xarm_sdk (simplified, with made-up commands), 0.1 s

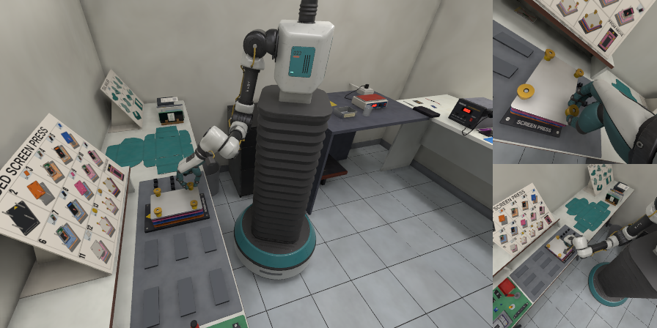R 395 -377 86, 0 -1 -100, 31 -95 1, 18, tips 15 31 124, 25 62 125, 7 65 126, -10 43 56, -22 42 51. Base. Camera 1037 -66 702, -79 -11 -60, -16 99 3
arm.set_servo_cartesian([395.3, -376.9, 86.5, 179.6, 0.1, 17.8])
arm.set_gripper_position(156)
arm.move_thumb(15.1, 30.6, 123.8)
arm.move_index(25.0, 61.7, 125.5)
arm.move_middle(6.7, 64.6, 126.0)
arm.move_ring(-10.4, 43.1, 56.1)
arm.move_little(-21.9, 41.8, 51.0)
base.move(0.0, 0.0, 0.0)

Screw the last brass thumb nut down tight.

arm.set_servo_cartesian([394.2, -376.2, 85.9, 179.8, -0.1, 23.6])
arm.set_gripper_position(189)
arm.move_thumb(15.1, 27.5, 123.8)
arm.move_index(24.0, 64.8, 125.6)
arm.move_middle(5.6, 67.6, 126.0)
arm.move_ring(-10.2, 43.0, 56.0)
arm.move_little(-21.5, 41.7, 51.2)
